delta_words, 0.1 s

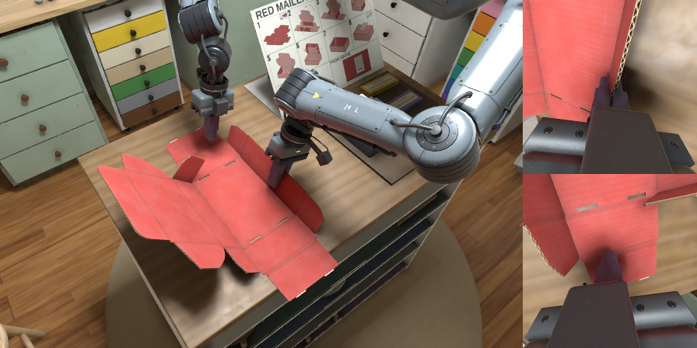R -130 734 730, -12 96 -25, -80 -24 -55, 0. L 35 757 597, -30 93 -21, 75 37 55, 7. Base. Camera 787, 0 78 63, 100 0 0

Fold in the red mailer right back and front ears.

R right 32 down 6 away 39 tipaway 4 open 1 L right 1 down 4 tipaway 0 close 7 B500500500
